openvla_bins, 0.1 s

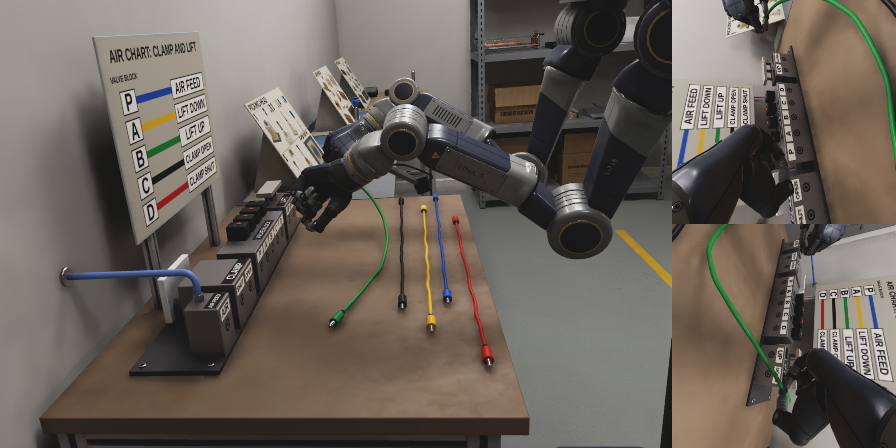R -9 -108 1312, -48 60 63, -62 28 -73, 3, tips 17 33 107, 18 57 109, 6 45 63, -10 43 55, -22 42 51. L -51 11 968, -56 83 0, 42 28 -86, 0, tips 18 -39 106, 20 -51 108, 7 -44 71, -10 -40 64, -21 -39 58. Base. Camera 1282, -9 -94 -32

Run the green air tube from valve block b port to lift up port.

128 128 128 128 128 128 1 128 128 128 128 128 128 128 128 128 128 128 128 128 128 128 128 129 127 128 128 128 0 128 128 128 128 128 128 128 128 127 128 128 128 128 128 128 128 128 128
